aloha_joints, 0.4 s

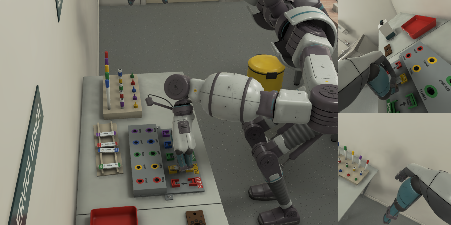R joints 142 52 -74 121 79 -96 66, 659 -160 283, 0 0 -100, 100 0 0, 119, tips 21 -14 152, 30 130 154, 6 130 155. L joints 142 81 -107 110 62 -109 117, 613 616 28, -4 -2 -100, 8 -100 1, 0, tips 24 -48 133, 28 -65 136, 9 -54 87. Torso joints 288. Camera 792 1739 1014, -10 -82 -57, -99 11 1
[2.482, 1.415, -1.871, 1.914, 1.075, -1.901, 2.046, 0.00, 0.024, -0.048, 0.133, 0.028, -0.065, 0.136, 0.009, -0.054, 0.087, 2.486, 0.914, -1.286, 2.110, 1.387, -1.680, 1.156, 1.00, 0.021, -0.014, 0.152, 0.030, 0.130, 0.154, 0.006, 0.130, 0.155, 0.288]

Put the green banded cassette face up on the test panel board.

[2.497, 1.452, -1.812, 1.940, 0.998, -1.718, 1.648, 0.17, 0.024, -0.030, 0.134, 0.024, -0.087, 0.135, 0.009, -0.054, 0.092, 2.486, 0.913, -1.287, 2.109, 1.387, -1.680, 1.156, 1.00, 0.021, -0.014, 0.152, 0.030, 0.130, 0.154, 0.006, 0.130, 0.155, 0.288]
